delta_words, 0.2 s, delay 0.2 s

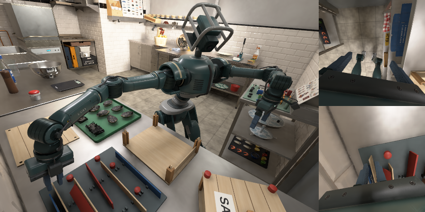R -311 489 277, -10 99 -13, 64 16 75, 20. L 523 390 567, 0 100 0, -82 0 -57, 110. Base. Camera 543, 4 51 86, 100 -8 0

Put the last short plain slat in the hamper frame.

R left 2 down 16 near 2 tipaway 0 L right 0 B500500500
